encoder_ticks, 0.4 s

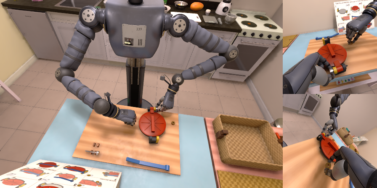R joints 42 28 -63 95 82 -59 -58, 444 12 61, 8 17 -98, -21 97 15, 8, tips 16 30 124, 16 62 125, 7 44 67, -10 41 59, -22 41 53. L joints 27 73 -86 133 -16 -39 119, 326 171 46, 3 -50 -87, -100 -5 0, 4, tips 15 -34 123, 16 -61 125, 7 -45 63, -10 -43 56, -22 -41 51. Torso joints 815. Camera 811 55 770, -64 1 -77, -5 100 5
2525,2369,1330,3127,2978,1382,1392,8,16,30,124,16,62,125,7,44,67,-10,41,59,-22,41,53,2353,2878,1068,3564,1862,1599,3401,4,15,-34,123,16,-61,125,7,-45,63,-10,-43,56,-22,-41,51,815

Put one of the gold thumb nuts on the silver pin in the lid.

2529,2375,1246,3245,2910,1369,1064,0,17,39,121,17,54,123,7,45,65,-10,42,57,-22,41,52,2353,2879,1068,3564,1861,1600,3402,0,21,-70,104,23,-24,104,7,-45,63,-10,-43,56,-21,-41,51,815
